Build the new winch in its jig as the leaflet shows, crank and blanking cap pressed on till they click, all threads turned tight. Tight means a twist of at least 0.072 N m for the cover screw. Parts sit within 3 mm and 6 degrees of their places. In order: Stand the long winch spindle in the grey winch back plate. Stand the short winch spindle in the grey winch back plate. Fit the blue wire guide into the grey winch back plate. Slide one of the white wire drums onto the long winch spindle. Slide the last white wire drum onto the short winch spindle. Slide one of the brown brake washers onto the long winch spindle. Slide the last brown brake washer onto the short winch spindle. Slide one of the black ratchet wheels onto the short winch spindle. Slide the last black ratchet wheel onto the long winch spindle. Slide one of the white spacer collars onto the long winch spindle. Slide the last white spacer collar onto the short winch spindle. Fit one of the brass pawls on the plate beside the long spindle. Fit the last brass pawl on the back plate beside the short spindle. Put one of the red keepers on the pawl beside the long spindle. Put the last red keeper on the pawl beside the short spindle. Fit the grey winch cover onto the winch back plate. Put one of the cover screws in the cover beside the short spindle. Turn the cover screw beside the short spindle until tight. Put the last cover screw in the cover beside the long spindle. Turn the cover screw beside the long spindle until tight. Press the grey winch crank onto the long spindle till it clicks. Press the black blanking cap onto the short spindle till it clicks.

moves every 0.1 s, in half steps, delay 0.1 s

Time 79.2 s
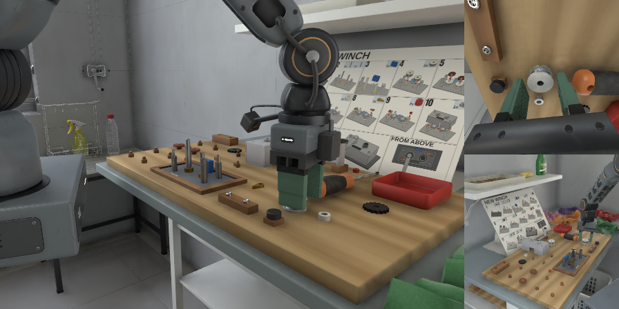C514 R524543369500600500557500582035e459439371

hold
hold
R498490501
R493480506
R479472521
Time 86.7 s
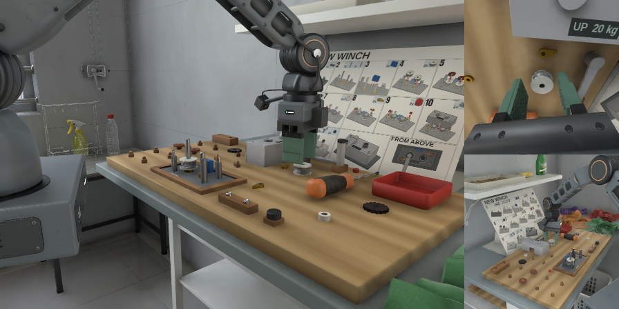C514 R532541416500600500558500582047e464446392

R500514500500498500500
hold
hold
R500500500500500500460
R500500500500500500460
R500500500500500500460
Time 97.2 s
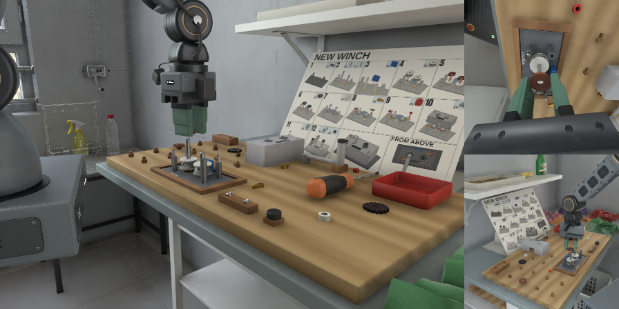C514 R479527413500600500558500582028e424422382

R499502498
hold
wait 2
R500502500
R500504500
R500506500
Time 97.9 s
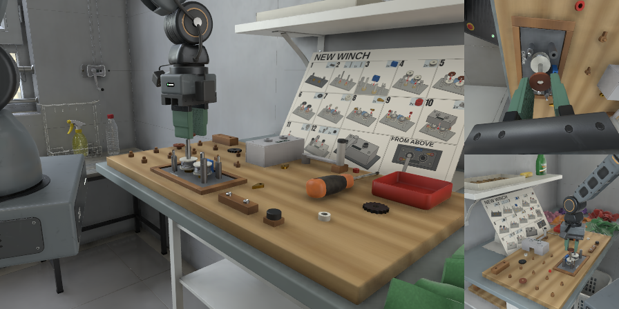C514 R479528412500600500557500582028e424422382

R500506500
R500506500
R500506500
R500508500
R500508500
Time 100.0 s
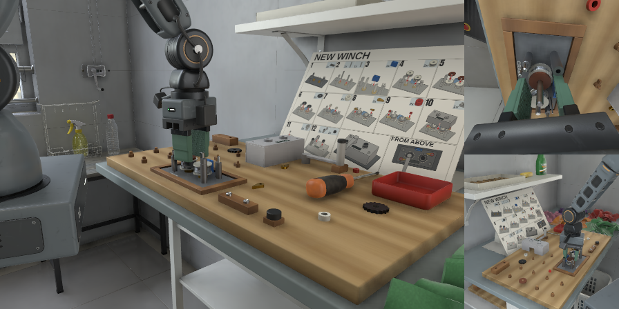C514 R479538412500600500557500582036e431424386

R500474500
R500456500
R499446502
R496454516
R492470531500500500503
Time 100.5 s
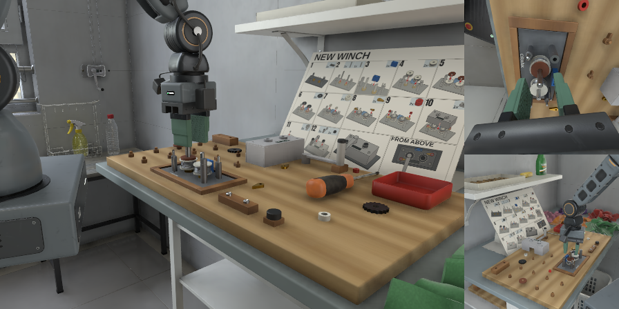C514 R479528413500600500557500582036e423422382

R485490556
R479506579500500500504
R474518591
R473524595501500502505
R473526595
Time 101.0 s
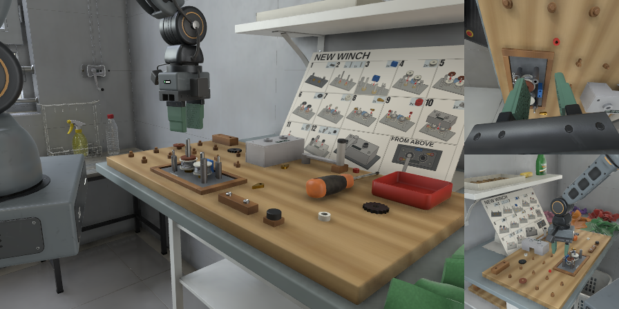C514 R473528432500600499557500582041e426424390

R474526597
R473526595
R473526593502500499503
R476524584
R478522575
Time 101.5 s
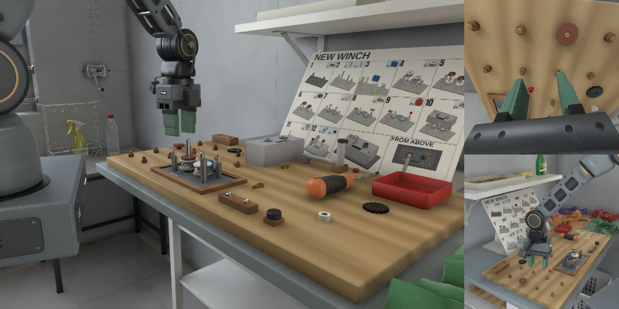C514 R466535457500600499557500582044e430431406

R482520561
R488518545
R493516527
R498514513
hold
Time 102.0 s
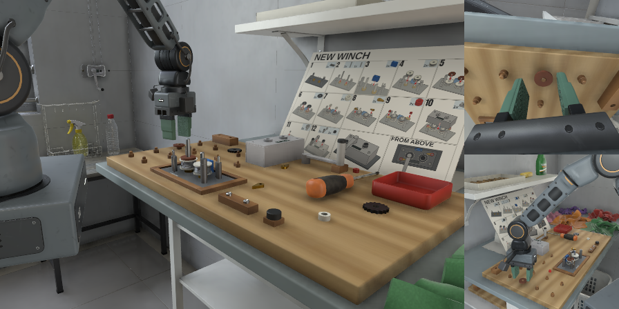C514 R462540470500600500557500582044e431435414

R500502500
hold
hold
R500510500
R499520498
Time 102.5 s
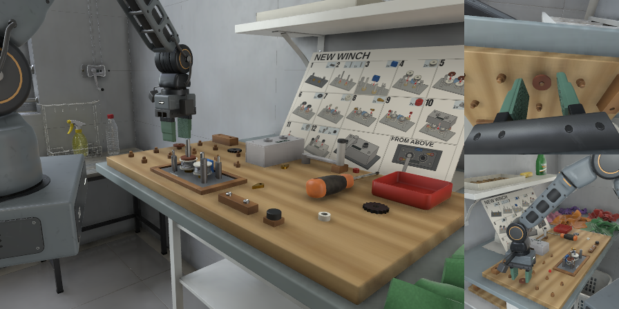C514 R462541470500600500557500582044e432436415

R499520498
R502514499
R500508500
R500504500
hold
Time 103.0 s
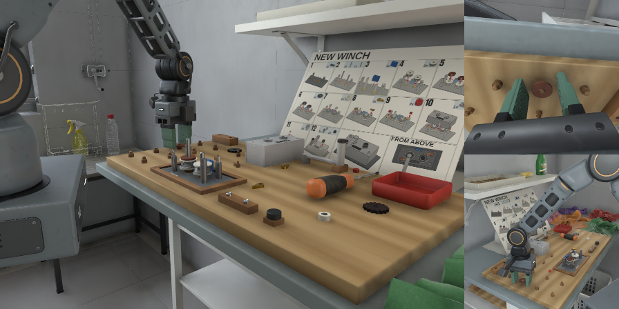C514 R462545470500600500557500582044e433437416

R500500500500500500460
R500498500500500500460
R500498500500500500460
hold
R500500500500500500462
hold
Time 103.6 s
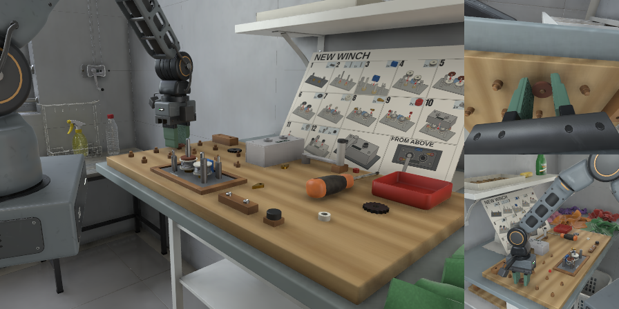C514 R462544470500600500557500582028e433437416

hold
R500492500
R501484498
R507472481
R514462461
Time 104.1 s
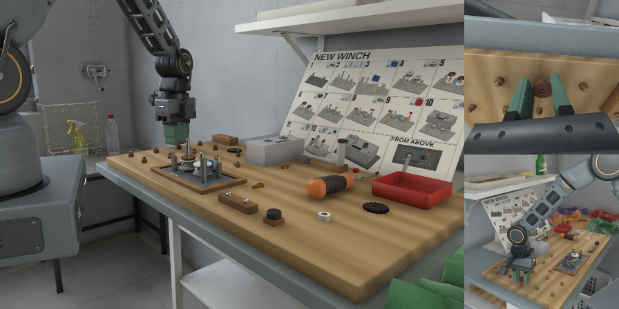C514 R463541469500600500557500582028e432435414

R521462436
R528468415
R531472404
R532472401
R532472401
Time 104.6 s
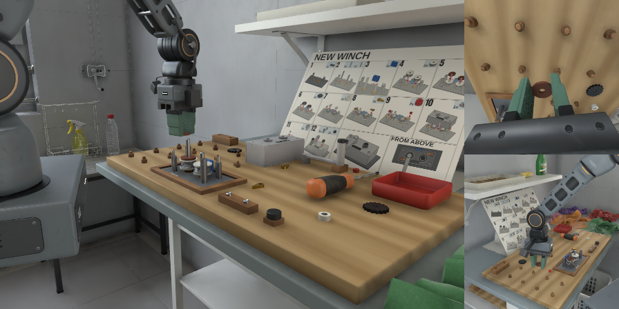C514 R470532446500600501557499582028e429427398

R531472399
R532474401
R532478401
R533488403
R530496410
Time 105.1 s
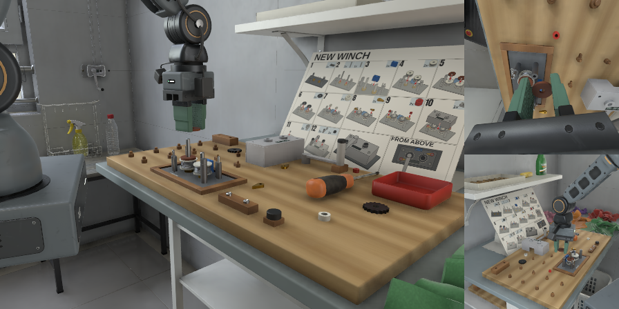C514 R479526420500600501557500582028e425422384

R526500424
R522504438
R512518461
R505530480
R502528493
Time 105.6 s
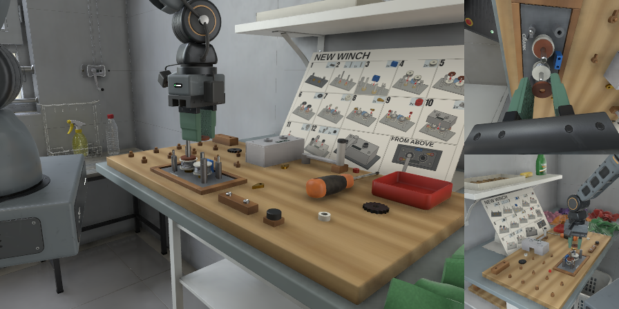C514 R483530406500600500557500582028e426422381

R501518498
R500510500
hold
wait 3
R500502500
R500506500
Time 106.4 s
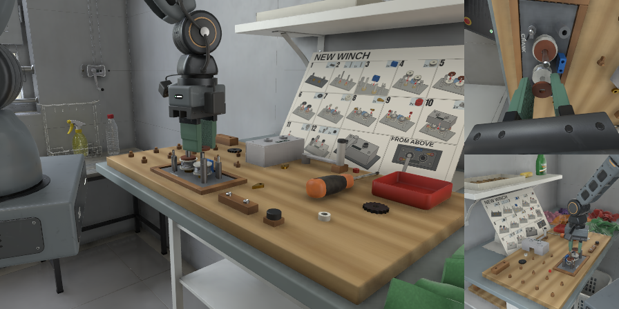C514 R483532405500600500557500582028e428423382

R500508500
R500510500
R500510500
R500508500
hold
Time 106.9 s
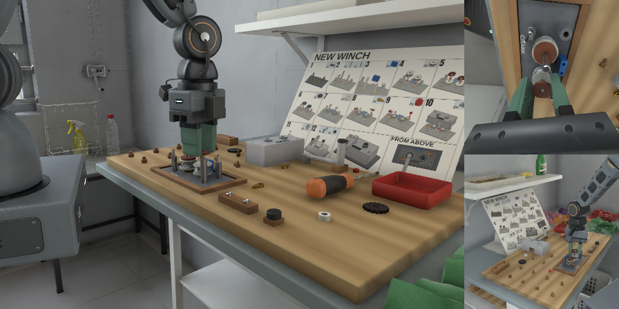C514 R483535405500600500557500582028e430424382

hold
hold
R500508500
R500516500
R502516499
R502512499500500500510
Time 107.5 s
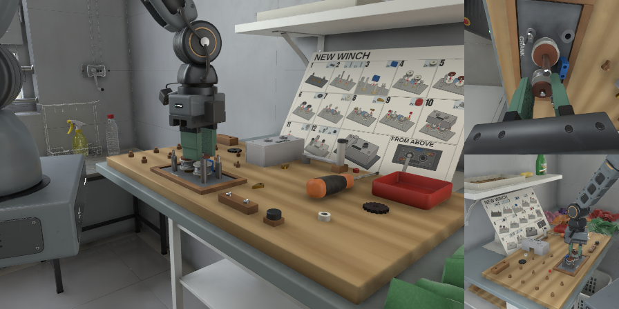C514 R483537405500600500557500582028e432424383

R500506500500500500508
hold
hold
hold
hold
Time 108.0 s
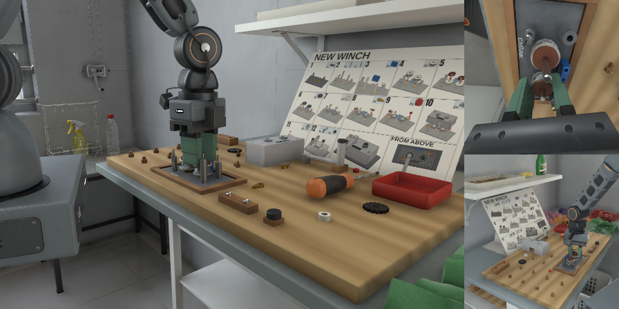C514 R483538405500600500557500582036e433425384

R500498500
R500480500
R501460502
R504450515
R508452535500498500505
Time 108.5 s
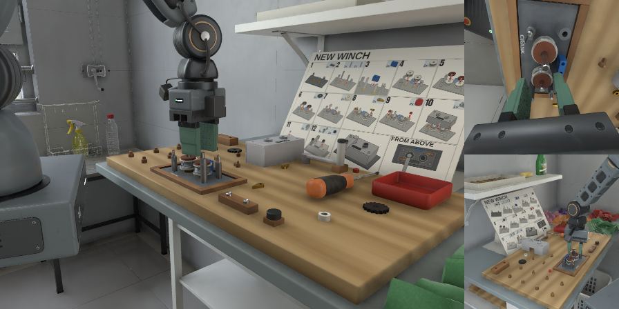C514 R484531407500600500557500582036e428423382

R516468562500496500500
R519486582500494500507
R523508593500494500500
R521522596500494500500
R523530593502494499500
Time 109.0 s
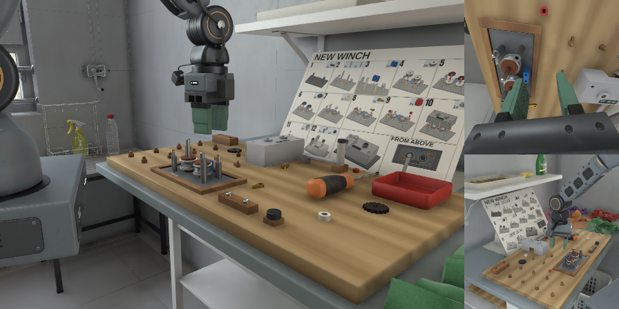C514 R489529428500600499553501585043e434427391

R523532593502494499504
R520532592502494499500
R520532592500494500500
R519528582501496502500
R518526570502496499500
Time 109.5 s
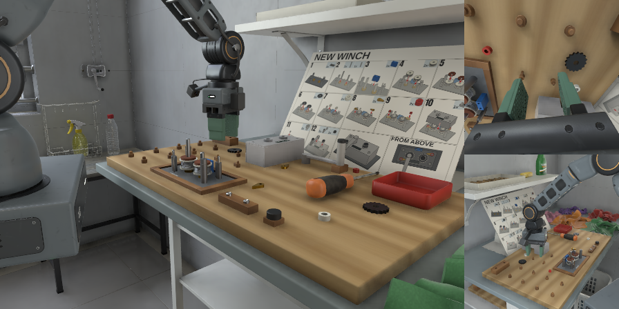C514 R494537453500600499549501587047e445437407

R514524554502496499500
R510522543502498499503
R507518525
R503514512
R501508504500498500500
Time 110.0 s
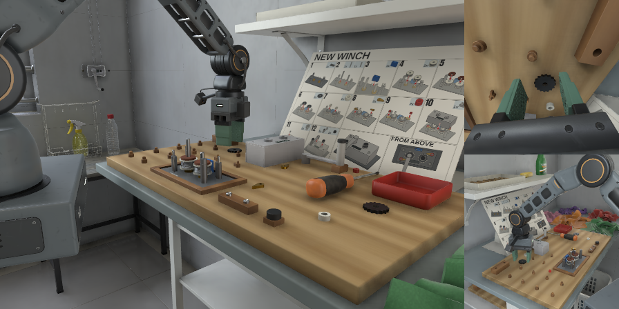C514 R497542463500600500547500588050e448444413

hold
hold
hold
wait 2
R501510502500508500500
R503520503500514500500
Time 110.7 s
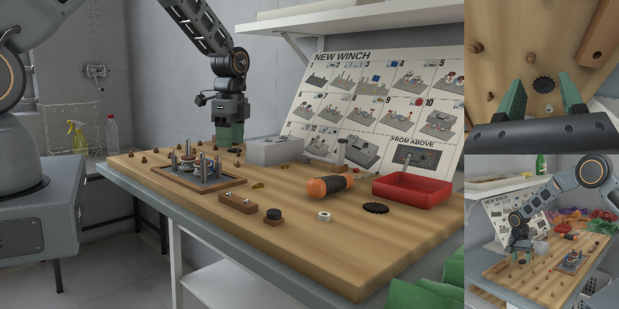C514 R497543463500600500549500587050e449445414

R503522503
R500516500
R500508500
hold
R500504500500500500460
R500504500500500500460
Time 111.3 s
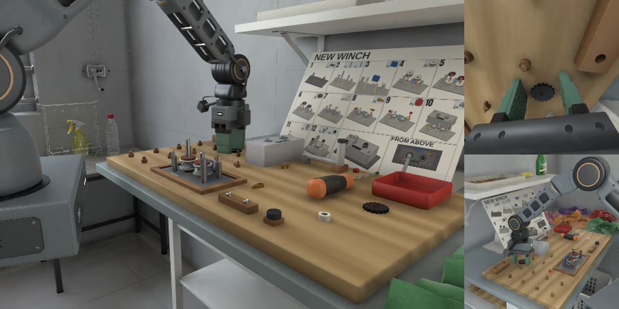C514 R497546464500600500552500585050e450446415

R499504498500500500460
hold
hold
R500504500500500500460
hold
hold
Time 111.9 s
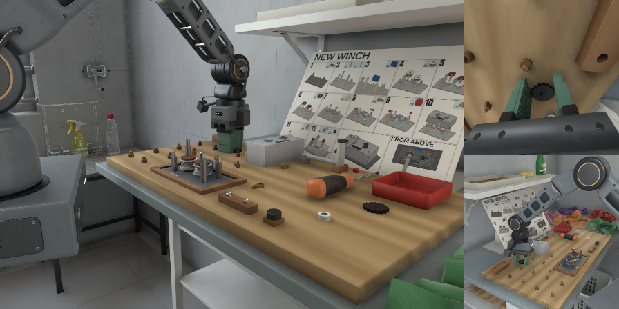C514 R497546463500600500552500585034e450446415

R501502502
R500490500
R498478494
R493468475
R488464449
R481460426501498502500
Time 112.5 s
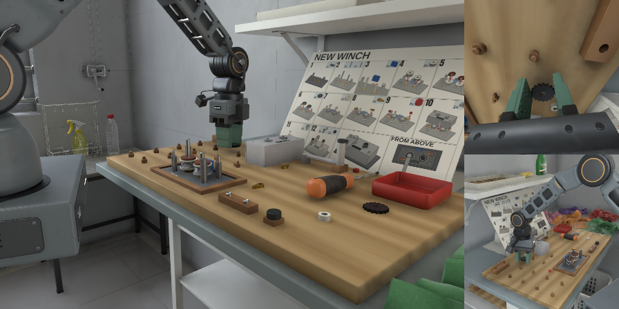C514 R496540458501600500552500585034e447441410

R476462409501496502500
R474464403498496501500
R475462399498496501500
R475462399
R473464400498496501500
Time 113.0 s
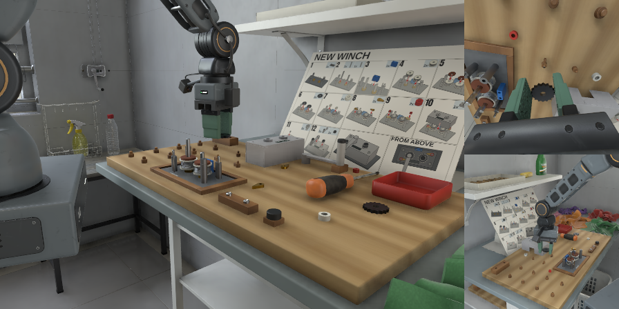C514 R489530432500600501549499587034e436427393

R474474403
R475482405498496501500
R479492419
R483502434
R490516457498498501500
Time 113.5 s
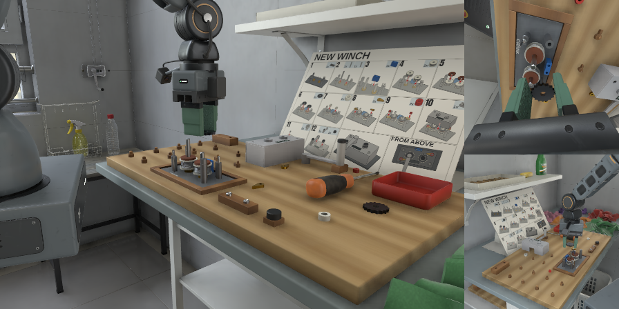C514 R483526409500600500547500588034e425422381

R496528478
R498528492
R499520498
R499510498
hold
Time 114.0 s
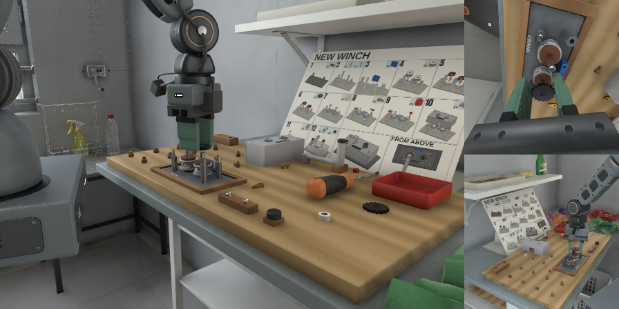C514 R482532406500600500546500589034e428423382

hold
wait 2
R502502499
R502504499
R502508499
R500510500
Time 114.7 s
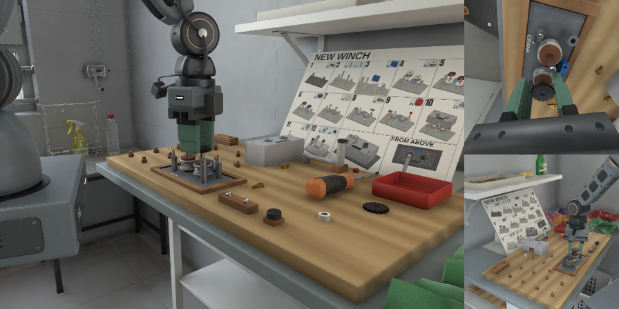C514 R482533406500600500546500589034e428423382

R500510500
R500508500
hold
hold
hold
R500504500
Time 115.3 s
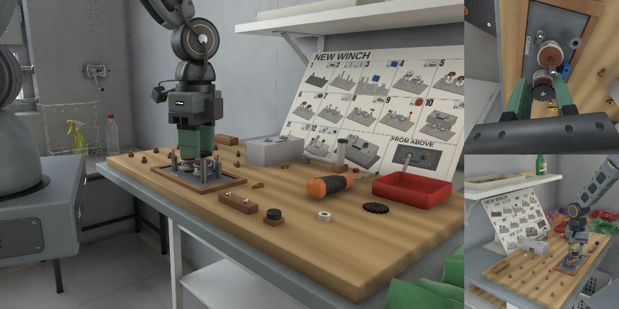C514 R482535406500600500546500589034e430423382

R500510500
R500512500
R500510500502500499510
R500504500502502499507
hold
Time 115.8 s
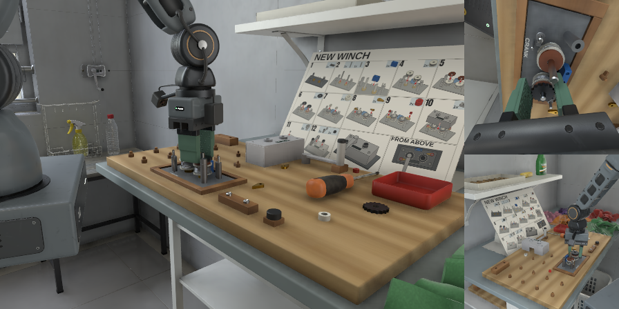C514 R482537406500600501547500588034e431424383

R500500500
R500498500
R500484500
R501468498
R512466492
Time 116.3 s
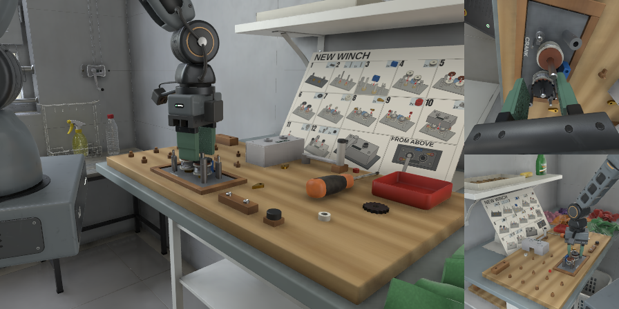C514 R482534406500600501547500588041e429423382

R529474483500504500500
R552488471500508500500
R570500461500510500500
R583510455498512501500
R586512452498512501503
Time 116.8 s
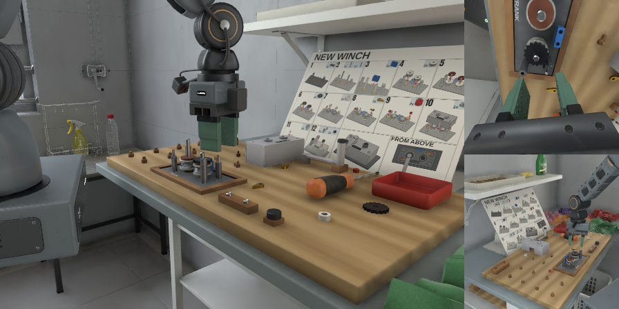C514 R497531397500600500553500585041e436425381

R586510450499512498500
R586510450499514498500
R586512450500514500500
R588512452500512500500
R588510450499512498500
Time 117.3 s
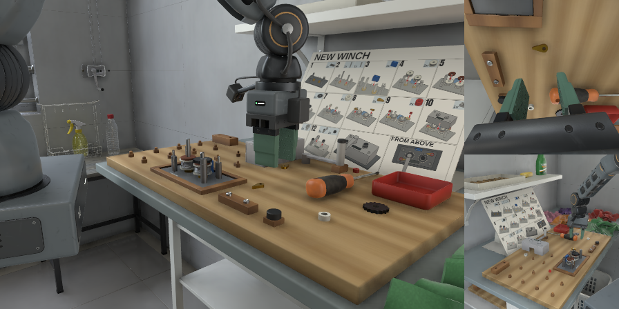C514 R521534384499600501563500577044e454434377

R586512452499512498500
R586514452499512498500
R582516453499512498500
R573518458499512498500
R565518465500510500500
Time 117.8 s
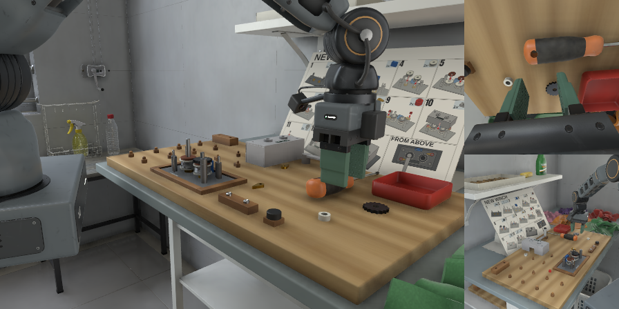C514 R544537371500600501572500570044e469448372

R552520472500508500500
R538520479499506498500
R521516488
R511512495
R506506498
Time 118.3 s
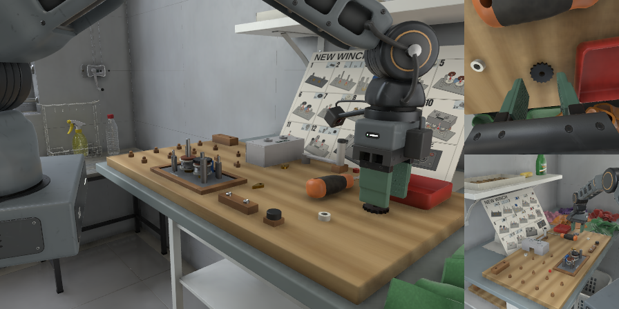C514 R553542366500600500575500566044e476458370

hold
R500500500
hold
R500502500500502500500
R500510500
R501518502498502501500
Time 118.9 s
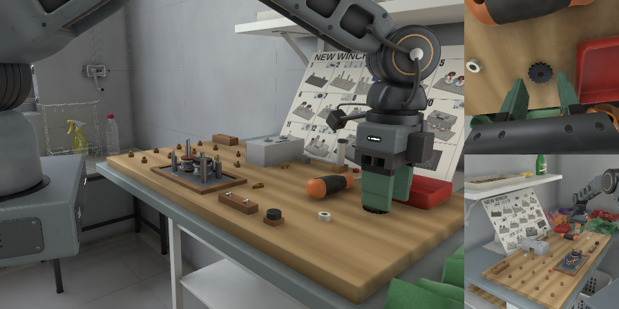C514 R553543366500600500575499566044e476458370

R501520502
R500518500500502500500
hold
R500504500
R500504500500500500460
R500504500500500500460
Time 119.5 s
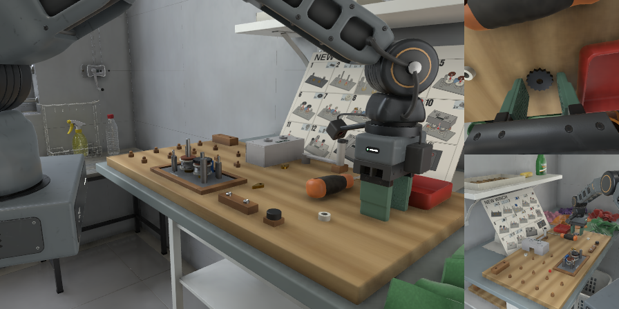C514 R553546367500600500576500565044e477460370

R500504500500500500460
hold
R500504500502500499465
hold
R500502500
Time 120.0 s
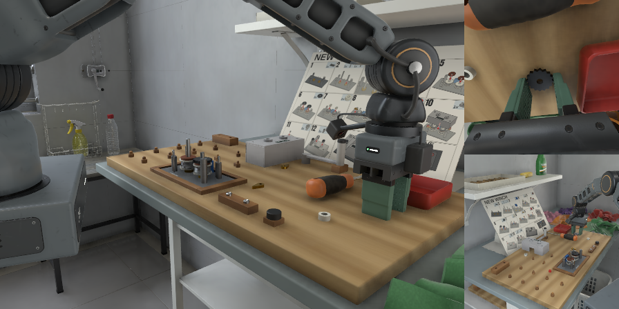C514 R553546366500600500576500565034e477460370

R498494501
R493482504
R475466515
R454458530
R437458541
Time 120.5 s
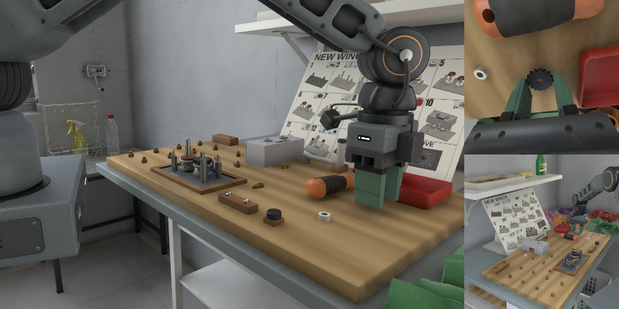C514 R548540370500600500576500565034e472452371

R424464547
R417472551
R415480552
R414484554
R414484554
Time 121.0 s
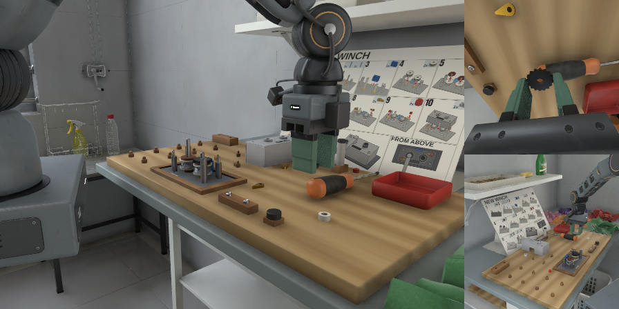C514 R525533383501600500576499565034e456436377

R414484554
R415484552501502502500
R415484552
R414484554
R414484554
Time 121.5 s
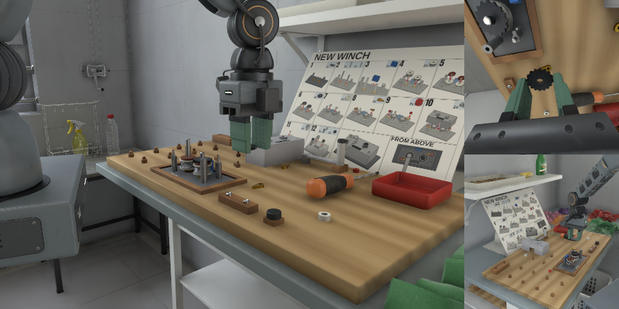C514 R502529398501600500577499564034e438426381

R417484551
R424486547
R435488542
R447494534
R460500526
